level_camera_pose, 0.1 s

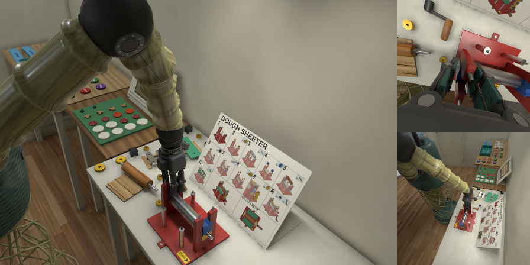R -58 782 785, 4 100 -6, 62 -7 -78, 33. Base. Camera 913, 2 58 82, 100 -3 0
R485696446504600494562493422033 B500500500

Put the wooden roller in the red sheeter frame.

R485694446504600494562493422038
